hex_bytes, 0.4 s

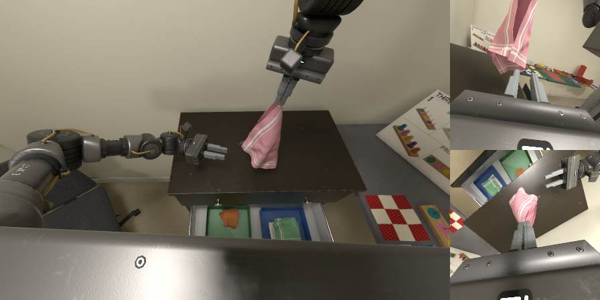R 137 282 333, -7 100 3, -94 -8 34, 2. L -8 521 323, 96 -8 -27, -28 -16 -95, 23. Base. Camera 1051, 0 84 54, 100 0 0

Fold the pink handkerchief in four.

8157DD80F73280878FFEF800800800800800800CAE800800800
